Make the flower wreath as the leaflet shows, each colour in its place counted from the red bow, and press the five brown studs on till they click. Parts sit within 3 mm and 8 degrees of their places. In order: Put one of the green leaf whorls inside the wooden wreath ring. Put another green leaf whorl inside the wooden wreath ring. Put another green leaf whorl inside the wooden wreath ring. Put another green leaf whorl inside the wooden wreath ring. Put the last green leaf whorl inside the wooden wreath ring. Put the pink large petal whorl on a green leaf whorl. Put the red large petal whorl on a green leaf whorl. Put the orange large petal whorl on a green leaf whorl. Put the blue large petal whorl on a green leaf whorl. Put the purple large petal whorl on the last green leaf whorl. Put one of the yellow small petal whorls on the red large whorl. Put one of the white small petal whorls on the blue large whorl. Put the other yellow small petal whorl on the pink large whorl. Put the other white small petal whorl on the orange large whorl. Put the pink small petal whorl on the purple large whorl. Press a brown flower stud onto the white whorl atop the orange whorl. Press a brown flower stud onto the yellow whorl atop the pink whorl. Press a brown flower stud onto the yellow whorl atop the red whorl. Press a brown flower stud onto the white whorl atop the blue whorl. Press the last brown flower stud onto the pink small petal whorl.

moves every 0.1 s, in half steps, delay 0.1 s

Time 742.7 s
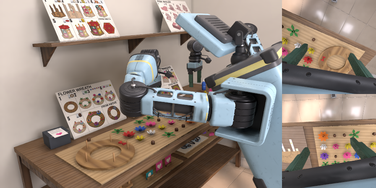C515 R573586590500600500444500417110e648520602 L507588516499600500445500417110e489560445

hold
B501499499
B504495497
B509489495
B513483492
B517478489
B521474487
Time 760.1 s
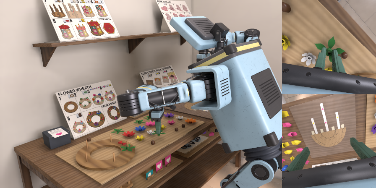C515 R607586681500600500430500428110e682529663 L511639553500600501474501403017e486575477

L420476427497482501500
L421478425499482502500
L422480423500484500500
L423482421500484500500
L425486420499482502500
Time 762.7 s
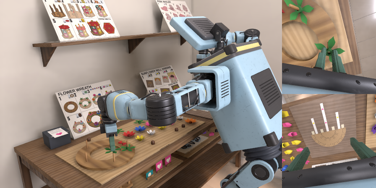C515 R607586681500600500430500428110e682529663 L459633499500600500521500402017e511570442

L501512503
L500512500
L500516500
L500528500
L500538500
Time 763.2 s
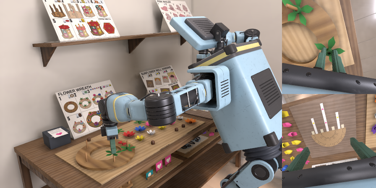C515 R607586681500600500430500428110e682529663 L460637500500600500521500402017e510570442

L500542500
L500540500
L500530500
L500516500
L500506500
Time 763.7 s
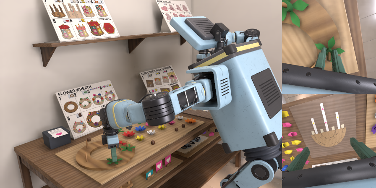C515 R607586681500600500430500428110e682529663 L460646500500600500521500402017e509570443

hold
hold
L500500500500500500514
L500500500500500500511
hold
hold
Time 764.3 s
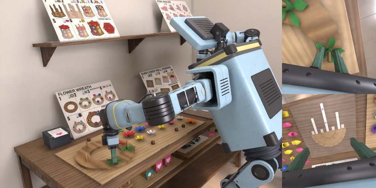C515 R607586681500600500430500428110e682529663 L460647500500600500521500402028e509570443

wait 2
L500486500
L500466500
L500438500e508502491
L503420508500500500504e507504494
L511428540
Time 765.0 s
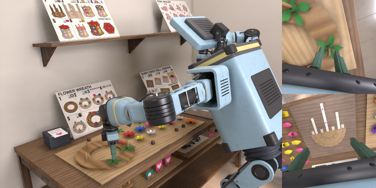C515 R607586681500600500430500428110e682529663 L460639500500600500521500402028e510570442

L523452573498500499497
L531480596
L532502603
L531512605
L531514605
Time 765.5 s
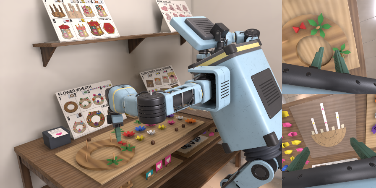C515 R607586681500600500430500428110e682529663 L466629518500600499521499402029e502570450

L534514604
L534512604e451502579
L533512606e455498581
L531512605e458498587
L532514603
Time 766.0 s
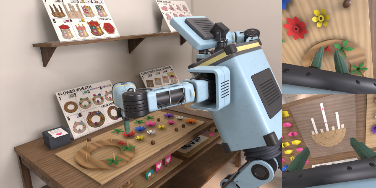C515 R607586681500600500430500428110e682529663 L475632546500600499521499402029e488571470

L532512603
L534514604
L534514604
L534514604
L532512603
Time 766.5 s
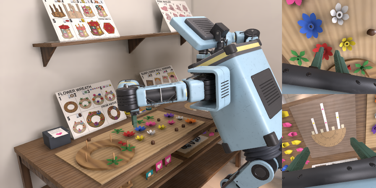C515 R607586681500600500430500428110e682529663 L485636577500600499521499402029e480574503

L532512603e504504602
L532512603
L534512604
L534514604
L532514603
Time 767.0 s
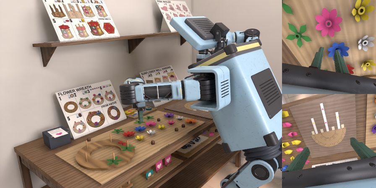C515 R607586681500600500430500428110e682529663 L494639605500600499521499402029e484576532

L532514603
L531512600
L531512596
L525510583
L519508567
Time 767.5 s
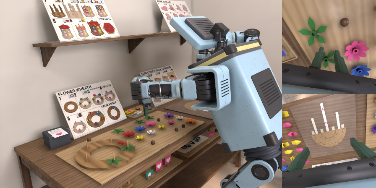C515 R607586681500600500430500428110e682529663 L502643632500600499521499402029e498579557

L513504545
L508504527
L502502512
hold
hold
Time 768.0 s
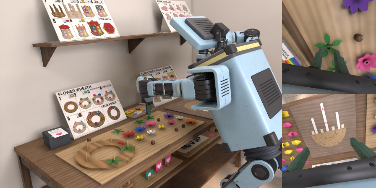C515 R607586681500600500430500428110e682529663 L505644641500600499521499402029e503580564

hold
L502506501
L503512503
L505520504
L504524502
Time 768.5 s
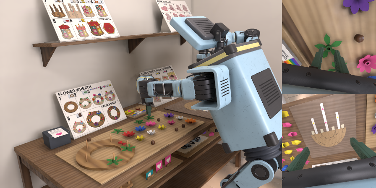C515 R607586681500600500430500428110e682529663 L505646641500600499521499402029e504581564

L500522500
L498514499
L500506500
hold
L500500500500502500479
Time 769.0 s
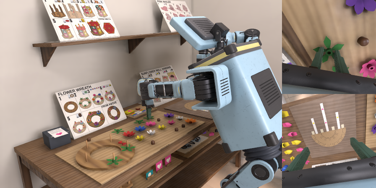C515 R607586681500600500430500428110e682529663 L506650641500600499521499402029e505583565

hold
hold
hold
hold
hold
L499486497
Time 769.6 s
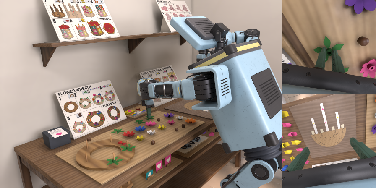C515 R607586681500600500430500428110e682529663 L506650641500600499520499402016e505583565

L492472492
L473460471500502500500
L455460448500504500500
L439468430501506498500
L434482421501508498500
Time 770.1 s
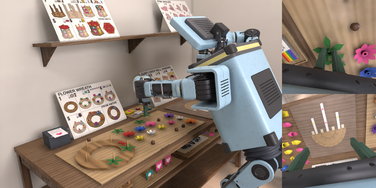C515 R607586681500600500430500428110e682529663 L497641631500600500518500402016e495578554

L430488420500510500500
L430490420498510499500
L429490417498510499500e465486424
L429492417500510500500e470486424
L428492419500510500500
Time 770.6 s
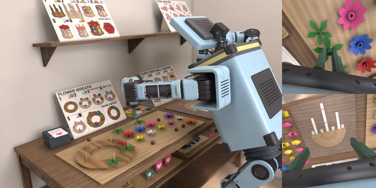C515 R607586681500600500430499428110e682529663 L478638609500600500508500400016e484575532

L430492420498508499500
L430490420500508500500
L431490418500510500500
L429490417500510500500
L428490419498508499500
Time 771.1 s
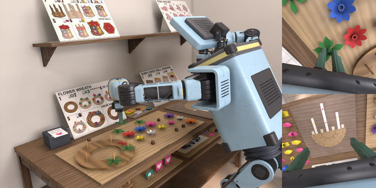C515 R607586681500600500430500428110e682529663 L458635587500600500499500400016e480574513

L428490419497508501500
L430490420499510502500
L428490419500510500500
L429492417500510500500
L429492417500508500500
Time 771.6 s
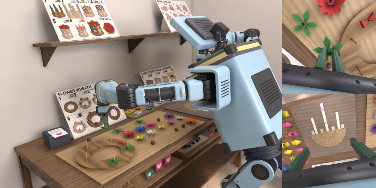C515 R607586681500600500430500428110e682529663 L441633568501600500492500400016e480573502

L431492418499508502500e501490472
L432490421499510502500
L435490424500510500500
L444492437500510500500
L455496448499508502500
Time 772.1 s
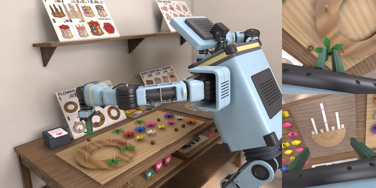C515 R607586681500600500430500428110e682529663 L421631545501600500482500402016e481572496

L469496465499506502500
L481496479500504500500
hold
hold
L500500500
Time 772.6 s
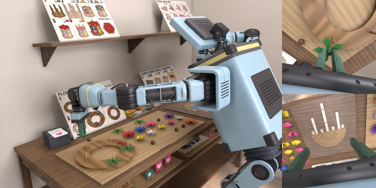C515 R607586681500600500430500428110e682529663 L417630540500600500479500402016e481572497

hold
hold
L506502496
L513504490
L515508485
L517512486500502500500
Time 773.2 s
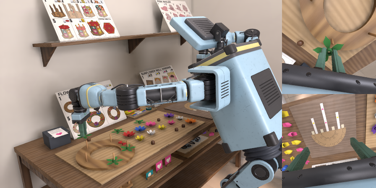C515 R607586681500600500430500428110e682529663 L418631539500600500479500402016e481572494

L514512488
L509512493
L504512495
L503512499
L500512500
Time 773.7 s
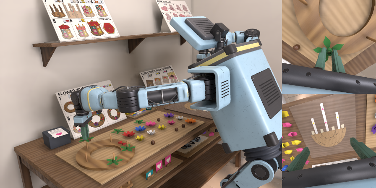C515 R607586681500600500430500428110e682529663 L421634536500600500478500402016e482573489

L500516500
L500528500
L500538500
L500542500
L500542500
